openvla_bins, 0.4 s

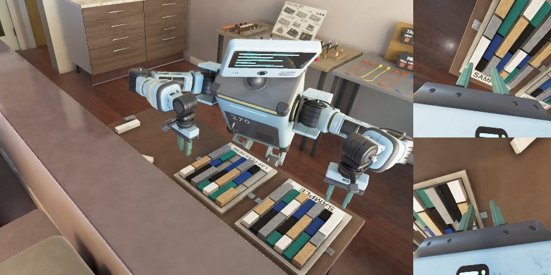R -88 49 1237, -5 82 57, -69 -44 57, 35. L 409 200 975, -7 81 58, -87 -33 36, 40. Base. Camera 842, 6 -82 -58

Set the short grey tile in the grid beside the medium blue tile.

77 92 174 128 131 129 80 128 128 128 128 128 128 93 128 128 128
